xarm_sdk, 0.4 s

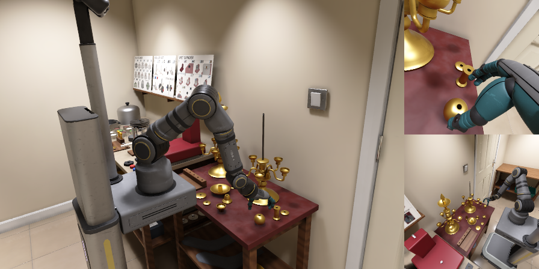R 421 -173 79, 15 27 -95, 87 -49 0, 67, tips 12 -1 104, 20 79 106, 5 79 105. Base. Camera -271 -860 704, 51 80 -31, 83 -55 -6
arm.set_servo_cartesian([420.6, -173.0, 79.5, 179.9, -18.2, 60.8])
arm.set_gripper_position(709)
arm.move_thumb(12.4, -0.8, 104.4)
arm.move_index(20.0, 79.1, 105.5)
arm.move_middle(5.3, 79.1, 104.7)
base.move(0.0, 0.0, 0.0)

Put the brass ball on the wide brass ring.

arm.set_servo_cartesian([417.6, -174.5, 61.5, 179.9, -18.0, 60.7])
arm.set_gripper_position(713)
arm.move_thumb(12.2, -0.7, 104.4)
arm.move_index(20.0, 79.3, 105.5)
arm.move_middle(5.3, 79.2, 104.7)
